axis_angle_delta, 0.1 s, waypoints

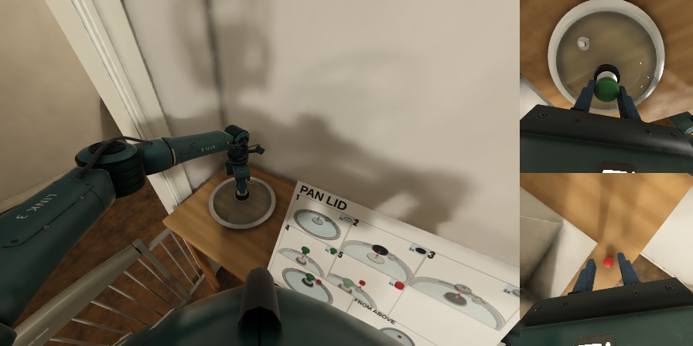R 202 -498 898, 44 13 -89, 28 -96 0, 40. L 580 71 947, 0 1 -100, -95 -32 0, 40. Base. Head 0 42. Camera 113 0 1433, 74 0 -67, 0 -100 0

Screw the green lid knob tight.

right position: 0.0 0.0 0.1; rotation: 0.30 -0.15 0.94 1.0
left position: -0.2 -0.2 0.0; rotation: 0.02 0.00 -1.00 30.0; gripper: 3.0
base: 0.0 0.0 0.0
head: 0.1 -0.4
